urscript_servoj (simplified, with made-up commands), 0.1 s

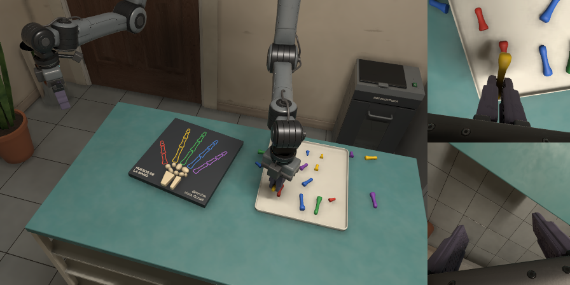R joints 29 3 0 79 9 -108 22, 583 -276 187, 0 1 -100, 52 85 0, 94. L joints 12 6 22 83 8 -96 -37, 464 445 70, 0 0 -100, 10 99 0, 10. Torso joints 573. Base. Camera 1099 608 892, -60 -36 -72, -51 86 0
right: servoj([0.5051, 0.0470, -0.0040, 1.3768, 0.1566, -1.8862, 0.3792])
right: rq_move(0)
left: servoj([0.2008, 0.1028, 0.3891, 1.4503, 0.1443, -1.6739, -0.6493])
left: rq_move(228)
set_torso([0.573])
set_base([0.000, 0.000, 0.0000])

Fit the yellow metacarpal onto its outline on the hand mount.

left: servoj([0.1620, 0.0618, 0.3425, 1.5190, 0.0114, -1.6893, -0.8037])
left: rq_move(255)
